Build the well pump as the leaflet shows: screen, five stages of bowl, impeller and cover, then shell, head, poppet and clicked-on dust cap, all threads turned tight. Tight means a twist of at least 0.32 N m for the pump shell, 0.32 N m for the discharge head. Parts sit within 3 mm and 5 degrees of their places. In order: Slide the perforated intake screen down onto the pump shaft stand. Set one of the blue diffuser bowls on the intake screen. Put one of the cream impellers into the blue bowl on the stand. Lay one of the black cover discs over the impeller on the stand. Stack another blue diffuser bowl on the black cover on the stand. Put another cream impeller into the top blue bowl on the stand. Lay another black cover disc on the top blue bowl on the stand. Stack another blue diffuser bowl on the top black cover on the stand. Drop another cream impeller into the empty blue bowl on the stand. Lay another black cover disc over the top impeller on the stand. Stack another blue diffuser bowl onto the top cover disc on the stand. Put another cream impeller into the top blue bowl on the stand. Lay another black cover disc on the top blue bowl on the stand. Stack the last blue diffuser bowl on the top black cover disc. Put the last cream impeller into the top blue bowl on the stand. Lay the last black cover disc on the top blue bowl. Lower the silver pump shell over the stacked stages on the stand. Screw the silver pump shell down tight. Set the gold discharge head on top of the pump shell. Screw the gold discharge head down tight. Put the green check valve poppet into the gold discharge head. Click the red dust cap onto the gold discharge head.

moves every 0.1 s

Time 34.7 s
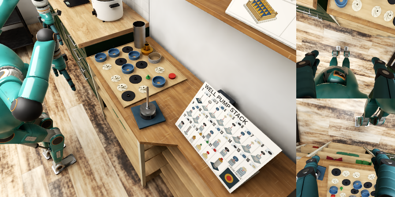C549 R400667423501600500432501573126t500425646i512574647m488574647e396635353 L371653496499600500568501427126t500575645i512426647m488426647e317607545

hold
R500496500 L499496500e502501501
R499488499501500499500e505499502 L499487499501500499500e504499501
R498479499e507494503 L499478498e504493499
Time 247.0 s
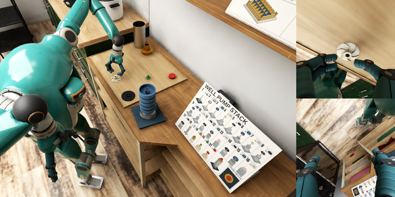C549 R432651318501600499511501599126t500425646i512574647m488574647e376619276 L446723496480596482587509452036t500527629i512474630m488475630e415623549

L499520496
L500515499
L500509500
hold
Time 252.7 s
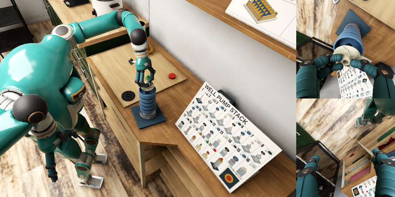C549 R432651318501600499511501599126t500425646i512574647m488574647e376619276 L501672417516594471559515579015t500518629i512485631m488488631e470630505

L500508500499499500500
L500507500
L500507500
hold
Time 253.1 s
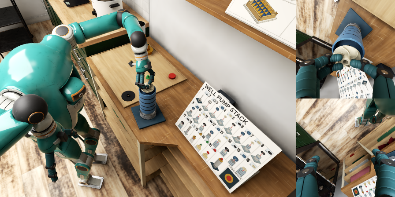C549 R432651318501600499511501599126t500425646i512574647m488574647e376619276 L501675417516594469558516580015t500518629i512485631m488488631e470631506

L500502500
hold
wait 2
L500505500
L500509500
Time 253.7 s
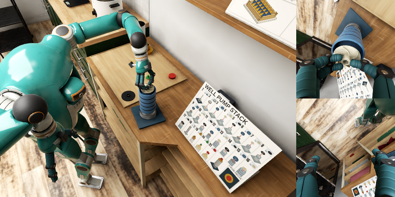C549 R432651318501600499511501599126t500425646i512574647m488574647e376619276 L501676417516594469558516580015t500518629i512485631m488488631e470632506

L500510500
L500508500
L500506500
hold
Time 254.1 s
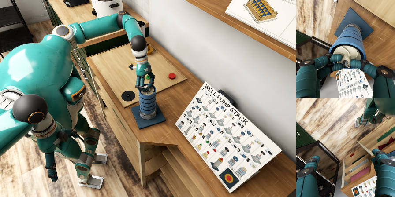C549 R432651318501600499511501599126t500425646i512574647m488574647e376619276 L501681417516594469558516580015t500518629i512485631m488488631e470634506

hold
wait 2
Lt500499500i500501499m500501499
Lt500500499i500501500m500501500
Lt500502500i500498500m500498500
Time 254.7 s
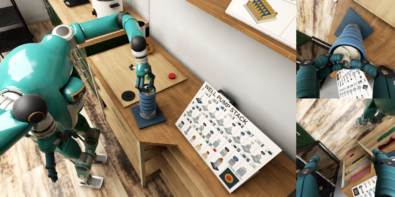C549 R432651318501600499511501599126t500425646i512574647m488574647e376619276 L501681417516594469558516580015t500519629i512485631m488488631e470634506

Lt500503500i500497500m500497500
Lt500504500i500495500m500495500
L500501500t500506500i500493500m500490500
Lt500503500
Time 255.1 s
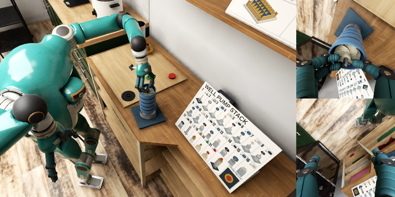C549 R432651318501600499511501599126t500425646i512574647m488574647e376619276 L501681417516594469558516580026t500524629i512479631m488481631e470634506

hold
Lt500500501
hold
L500497501
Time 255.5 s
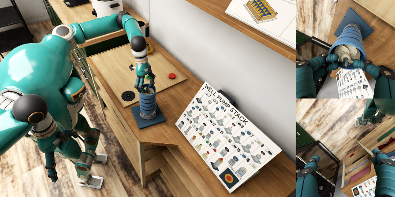C549 R432651318501600499511501599126t500425646i512574647m488574647e376619276 L501681417516594470558516580030t500524629i512477631m488477631e470634506

L500493501
L501487501
L501483501
L500485501
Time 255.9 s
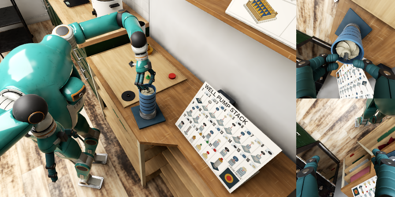C549 R432651318501600499511501599126t500425646i512574647m488574647e376619276 L501675418516594469558516580030t500524630i512477631m488477631e470632506

L500492500
hold
hold
L500500500
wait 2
L494499504t500501500i500499500m500499500
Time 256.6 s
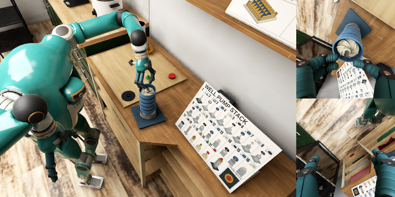C549 R432651318501600499511501599126t500425646i512574647m488574647e376619276 L501674418516594469558516580030t500524630i512477631m488477631e470631506

L487498509
L475497517500501500500
L466498524501501501500i500499500
L463508529503504502500e481495528
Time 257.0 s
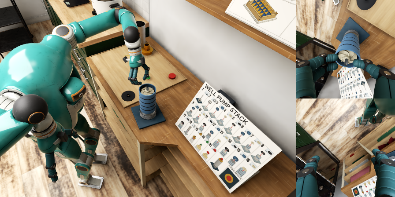C549 R432651318501600499511501599126t500425646i512574647m488574647e376619276 L494673423516594469559516579032t500525630i512476631m488476631e465629514

L466521531506507503500e481499526
L474533530508509504500
L480539528509511504500
L483543528510512504500
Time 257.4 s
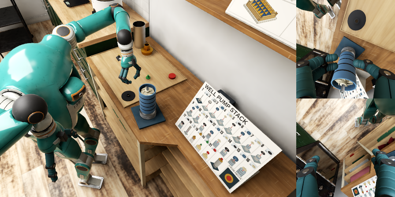C549 R432651318501600499511501599126t500425646i512574647m488574647e376618276 L480685438508597478568511572032t500525630i512476631m488476631e459632523

L483543528510512504500
L482542527511512503500
L483542527511511502500
L485544524509510502500
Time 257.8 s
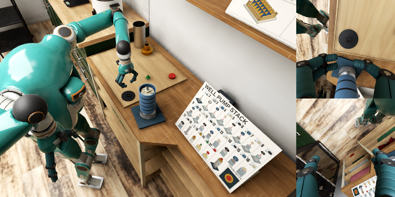C549 R432651318501600499511501599126t500425646i512574647m488574647e376618276 L472704450501600493580503560033t500525630i512476631m488476631e456638527

L488545520507508501500e497516503
L492538511505505500500
L497526504502502500500
L499514501
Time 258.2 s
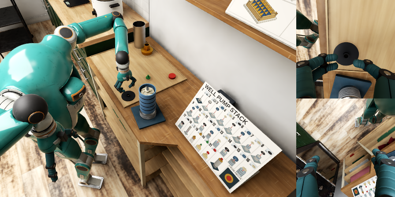C549 R432651318501600499511501599126t500425646i512574647m488574647e376619276 L468718456500600500584500554033t500525630i512476631m488476631e455645528

L500505500
L500501500
hold
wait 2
L502505498
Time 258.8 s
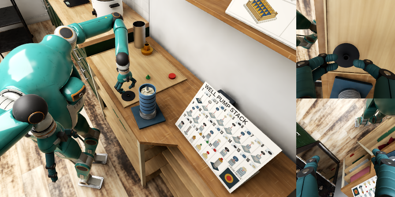C549 R432651318501600499511501599126t500425646i512574647m488574647e376619276 L468721456500600500584500554033t500525630i512476631m488476631e455645528

L503510497
L504517495
L504521495
L502520497
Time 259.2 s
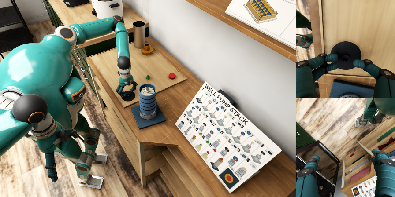C549 R432651318501600499511501599126t500425646i512574647m488574647e376619276 L470727454500600500584500554033t500525630i512476631m488476631e457650525

L501516499
L500509500
L500504500
Lm500499500
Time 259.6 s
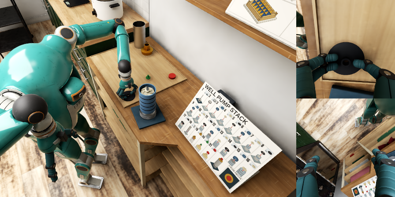C549 R432651318501600499511501599126t500425646i512574647m488574647e376619276 L470732454500600500584500554032t500525630i512476630m488476631e457653525

Lt500501500
Lm500499500
Lt500501500
hold
hold
Lt500495500i500505500m500505500
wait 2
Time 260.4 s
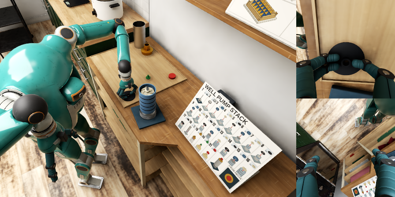C549 R432651318501600499511501599126t500425646i512574647m488574647e376619276 L470732454500600500584500554025t500522629i512480630m488480630e457653525

Lt500497500i500504500m500505500
Li500504500m500505500
Lt500498500i500504500
Lt500497500i500504500m500505500
